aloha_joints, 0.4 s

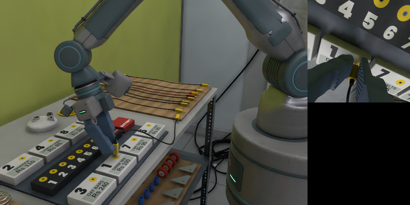R joints -9 38 98 10 63 -165, 515 115 912, -33 10 -94, -21 -98 -3, 10. Torso joints 164. Base. Camera 395 750 1283, 2 -93 -36, -100 -2 0
[-0.157, 0.663, 1.702, 0.171, 1.103, -2.879, 0.12, 0.164, 0.000, 0.000, 0.000]

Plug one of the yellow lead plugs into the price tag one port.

[-0.160, 0.673, 1.705, 0.169, 1.088, -2.877, 0.00, 0.164, 0.000, 0.000, 0.000]
